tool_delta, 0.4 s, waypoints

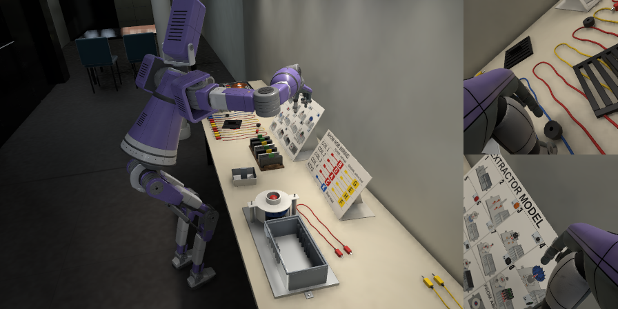R 296 611 1495, 0 100 0, 71 0 71, 45, tips 15 6 124, 15 88 125, 7 43 74, -10 40 66. L -89 837 2072, 0 100 0, -100 0 -3, 25, tips 15 -19 124, 15 -75 126, 6 -44 74, -10 -40 66. Base. Camera 883, -3 49 87, 100 6 0

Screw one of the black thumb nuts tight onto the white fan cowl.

R500500500500500500501t500500500i500500500m500500500r500500500 L503496526500500500501t499501500i500500500m501500500r500500500
